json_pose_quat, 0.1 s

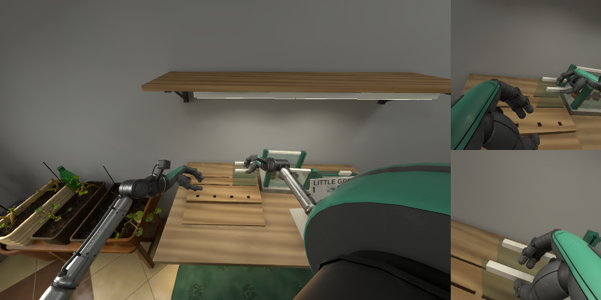R 518 -450 149, 38 32 -87, 83 -53 17, 23, tips 15 30 123, 23 67 125, 6 69 124, -10 40 65, -21 39 59. L 458 -166 263, -32 -69 -65, -91 42 0, 30, tips 15 -24 124, 24 -69 125, 6 -69 125, -10 -40 66, -22 -39 60. Base. Head -31 36. Camera 76 -46 696, 69 -42 -58, -52 -85 0
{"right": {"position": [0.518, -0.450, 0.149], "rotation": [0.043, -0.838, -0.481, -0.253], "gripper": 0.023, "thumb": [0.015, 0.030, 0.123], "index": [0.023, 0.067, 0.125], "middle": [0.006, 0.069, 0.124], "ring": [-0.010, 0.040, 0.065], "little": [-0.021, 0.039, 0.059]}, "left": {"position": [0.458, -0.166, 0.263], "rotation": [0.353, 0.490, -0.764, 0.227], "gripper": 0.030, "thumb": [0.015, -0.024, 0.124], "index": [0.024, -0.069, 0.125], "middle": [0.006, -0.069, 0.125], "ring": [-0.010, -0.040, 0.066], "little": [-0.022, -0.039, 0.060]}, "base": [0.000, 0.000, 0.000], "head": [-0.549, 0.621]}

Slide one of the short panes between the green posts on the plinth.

{"right": {"position": [0.518, -0.448, 0.141], "rotation": [0.042, -0.839, -0.481, -0.253], "gripper": 0.017, "thumb": [0.015, 0.031, 0.122], "index": [0.023, 0.066, 0.125], "middle": [0.006, 0.067, 0.124], "little": [-0.021, 0.040, 0.060]}, "left": {"ring": [-0.011, -0.040, 0.066], "little": [-0.021, -0.039, 0.060]}, "head": [-0.548, 0.621]}
